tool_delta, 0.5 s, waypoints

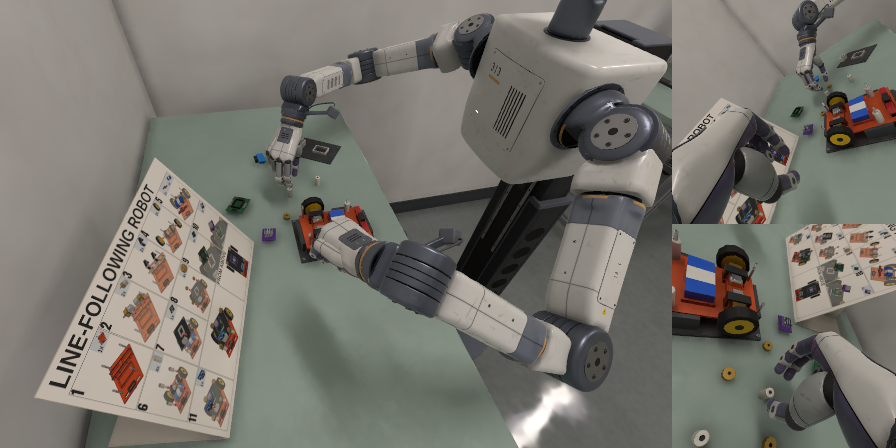R -99 586 712, 0 100 0, -35 0 -94, 30, tips 15 24 124, 24 70 125, 7 69 126, -10 40 66, -22 39 60. L 21 470 356, -21 94 27, 56 34 -75, 11, tips 15 -29 124, 15 -66 126, 6 -43 74, -10 -40 65, -21 -39 59. Base. Camera 657, 3 73 68, 100 -4 0

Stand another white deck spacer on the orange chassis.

R496499511500500501498t500503500i500498500m500497500r500500500l500500500 L500500500500500500501t500500500i500500500m500500500r500500500l500499499 B500500500
